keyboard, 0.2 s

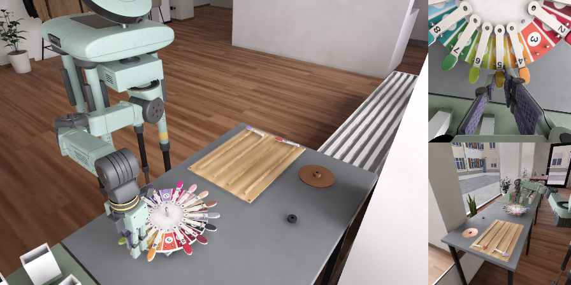R -202 629 482, 0 100 0, 86 0 -50, 17. Base. Camera 690, 0 55 83, 100 1 0

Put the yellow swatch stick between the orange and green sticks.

> f1 z15
